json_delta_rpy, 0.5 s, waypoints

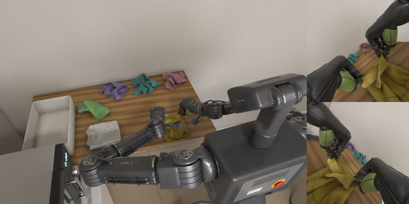R 454 58 993, 34 18 -92, 83 40 39, 0, tips 14 39 124, 18 53 126, 4 52 126, -13 47 122, -28 49 109. L 448 167 993, 36 -15 -92, -88 28 -39, 0, tips 14 -38 124, 19 -52 126, 4 -52 124, -12 -47 122, -28 -49 109. Base. Camera -263 396 1863, 69 -18 -71, -29 -96 -3

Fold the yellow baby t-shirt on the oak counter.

{"right": {"position": {"x": -25.4, "y": -1.2, "z": -30.1}, "rotation": {"roll": 0.5, "pitch": -3.5, "yaw": 0.5}, "thumb": {"thumb_x": 3.4, "thumb_y": 21.2, "thumb_z": -8.5}, "index": {"index_x": 0.9, "index_y": -15.2, "index_z": -6.1}, "middle": {"middle_x": 0.7, "middle_y": -6.3, "middle_z": -3.0}, "little": {"little_x": 0.1, "little_y": 0.8, "little_z": 0.0}}, "left": {"position": {"x": -25.0, "y": -1.8, "z": -30.7}, "rotation": {"roll": 0.2, "pitch": -3.5, "yaw": 0.0}, "thumb": {"thumb_x": 3.3, "thumb_y": -20.9, "thumb_z": -8.4}, "index": {"index_x": 0.4, "index_y": 13.8, "index_z": -5.0}, "middle": {"middle_x": 0.2, "middle_y": 3.8, "middle_z": -2.0}, "ring": {"ring_x": 0.0, "ring_y": 0.2, "ring_z": -0.1}, "little": {"little_x": -0.1, "little_y": 0.0, "little_z": -0.1}}, "base": {"forward": -0.1, "left": 0.0, "turn_left": 0.0}}
